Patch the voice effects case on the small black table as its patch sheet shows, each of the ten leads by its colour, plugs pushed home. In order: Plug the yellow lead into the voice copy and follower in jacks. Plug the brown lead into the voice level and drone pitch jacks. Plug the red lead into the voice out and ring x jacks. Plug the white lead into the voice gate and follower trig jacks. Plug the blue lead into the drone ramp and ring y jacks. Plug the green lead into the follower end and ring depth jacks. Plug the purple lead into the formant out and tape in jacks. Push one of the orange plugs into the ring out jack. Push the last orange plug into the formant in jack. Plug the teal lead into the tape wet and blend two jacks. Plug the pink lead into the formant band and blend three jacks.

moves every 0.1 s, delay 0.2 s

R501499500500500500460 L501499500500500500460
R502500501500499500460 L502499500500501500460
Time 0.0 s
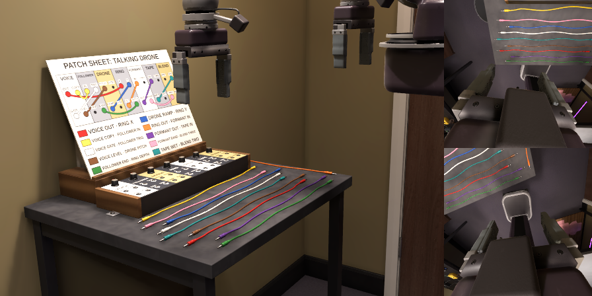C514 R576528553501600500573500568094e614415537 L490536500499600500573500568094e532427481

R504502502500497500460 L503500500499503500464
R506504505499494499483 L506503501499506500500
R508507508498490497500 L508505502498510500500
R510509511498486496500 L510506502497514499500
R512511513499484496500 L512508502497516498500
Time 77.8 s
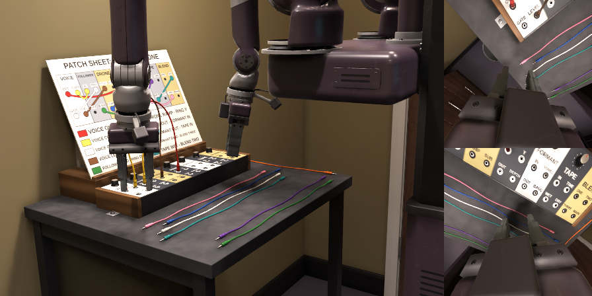C514 R506582566488599500491499600040e522455563 L454580499496600508600504506040e469455490

R516501511503487488500 L507501497488511501500
R516501510504487488500 L507501497488511502500
R515501509504487488500 L507501497488511502500
R515501509505487488500 L507501497488510501500
R515501510506486488500 L506501497487510501500
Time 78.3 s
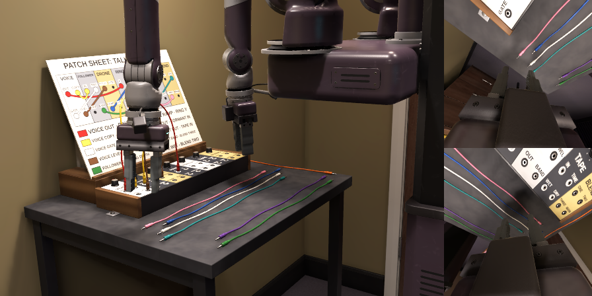C514 R515582572510599504466500594040e520456565 L457581498492599487599506484040e473456500

R515501510507486488500 L506501497487510502500
R514501509507487489500 L507501497488511503500
R515501508507487490500 L507501498489511503500
R516502508508487490500 L507502498489511503500
R516504509509487490500 L507504497488511504500
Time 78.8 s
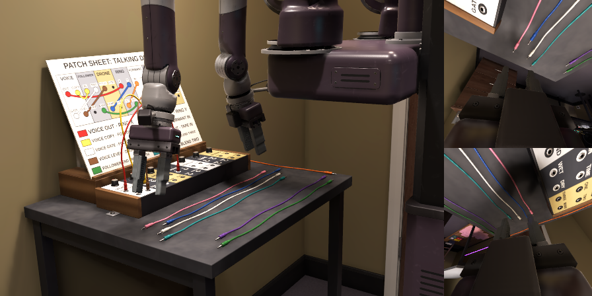C514 R522583577528594520443500582040e517460562 L460582497484593467593503464040e478460510

R518510511509486491500 L508509496488510504500
R520515512509486491500 L509515496489510504500
R522519511508488492500 L510518497491510504500
R521520510508490494500 L510519497492509504500
R516515507506493496500 L507514497494506504500
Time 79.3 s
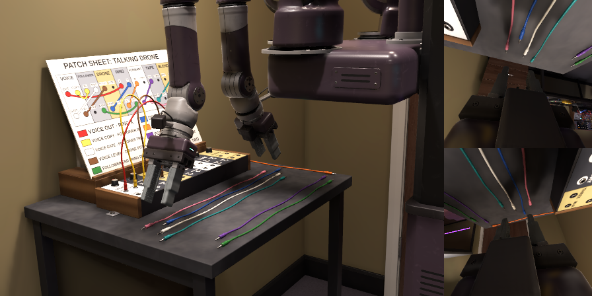C514 R532590584537583542424501565040e514472558 L464589495469583453584500446040e486472520

R510509504503495498500 L505508498497504503500
R505504501 L503503499
R502501499501500500500
hold
hold
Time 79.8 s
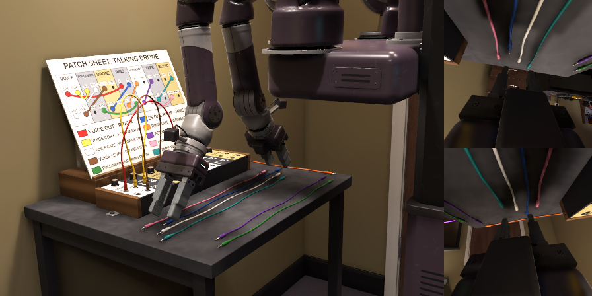C514 R537594586537579550419500559040e514479557 L467593494463579451580500440040e489479523

hold
R501505500500500500474 L500506499500500500474
R501512500 L500512499
R501514500500501501500 L500514499
R500513499 L501513500
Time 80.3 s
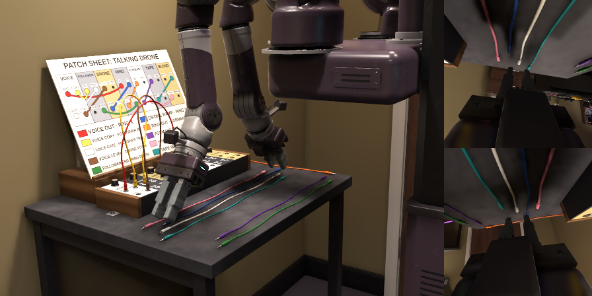C514 R537597586537579550419500559014e514482557 L466596494463579450580500440014e489482523

R501509499 L501509500
R501504499 L501504500
hold
hold
hold
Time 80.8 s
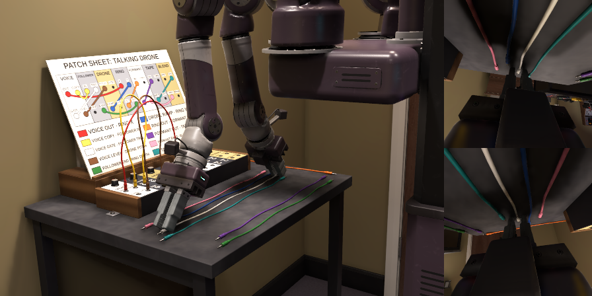C514 R537601586537579550420500560014e513486557 L466600494463578450580500440014e489486524

hold
hold
R501502500499500500486 L501502499501500499486
hold
L500502499500500499500
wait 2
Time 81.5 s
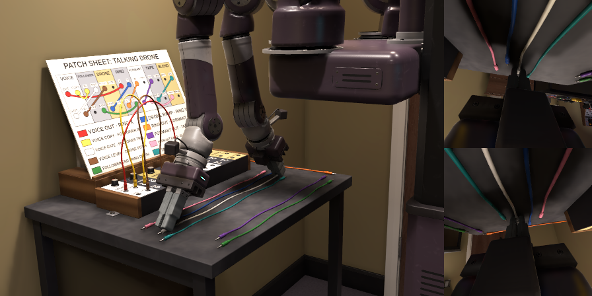C514 R537601586537579549420500560006e513486557 L466600494463579451580500440006e489486524

hold
R499499500499500502500 L500500499502500499500
R498497500498500504500 L500497499504500499500
R499491499495500506500 L499491499507500498500
R499485498492500508500 L499485498510500497500
R497482497489500509500 L498482497512499495500
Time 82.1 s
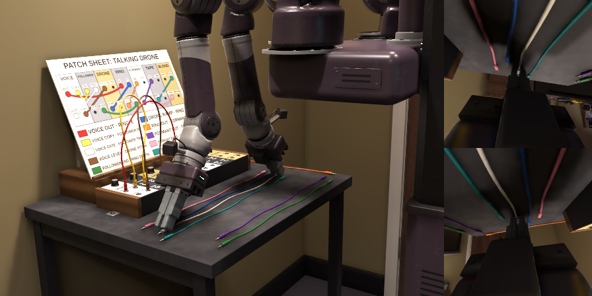C514 R536600586534581547420499560006e515482559 L466599495464581454580501440006e487482521

R495481496487500509500 L496482498513499492500
R492482494484499507500 L494483498513500490500
R489483493483498505500 L493484497512500488500
R487485492483498505500 L492485497511501488500
R485486491483498506500 L490486497511501488500
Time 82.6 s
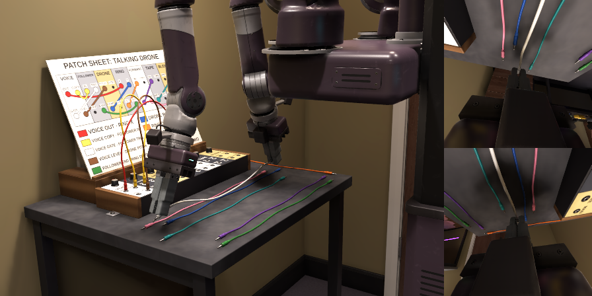C514 R533591584520595526419501559006e522465569 L463590493477594474581504441006e478466505

R485488491484498507500 L490488497511501489500
R485491491486499507500 L491491498510500491500
R485492490488500508500 L491492498511499493500
R484492489488501510500 L490492498513499493500
R483493487489504513500 L491492497514497494500
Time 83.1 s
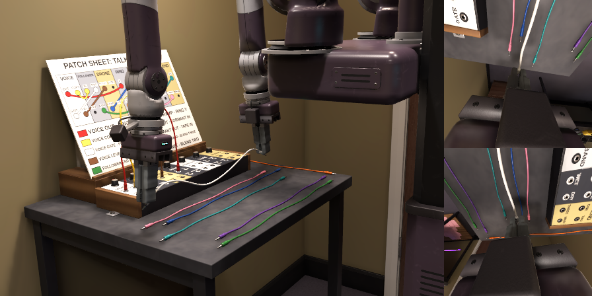C514 R524584579507600499417507556006e525456577 L458584492497600494580499440006e467457491

R484494487491506514500 L492493497515495495500
R484494488493508515500 L492494498515493497500
R485495489494510515500 L492495498514492499500
R487497490495511514500 L493496499514490500500
R488498490496512514500 L494496500514489500500
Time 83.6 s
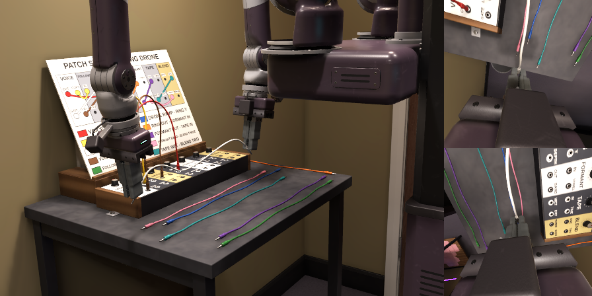C514 R515581572482597483423497564006e530455579 L453580491505598520585506448006e461456476

R488498491496514514500 L495497500513489500500
R489498491496514513500 L496497499512488500500
R491498491496514512500 L496497500512488500500
R492498491496514511500 L497497500512487500500
R492499491496515511500 L498498500511487500500
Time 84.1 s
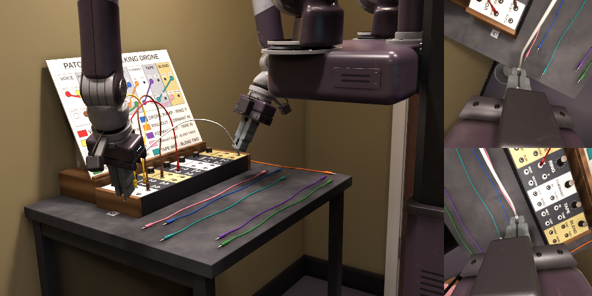C514 R508580567455588485443485581006e531460578 L449579490499590544594516470006e460460464

R493499491496515511500 L498498500510487500500
R493499491495515510500 L500499500510486500500
R493500491494515510500 L501499501510486499500
R492500491494515510500 L501498502510487498500
R492499491494515509500 L501498502510487498500
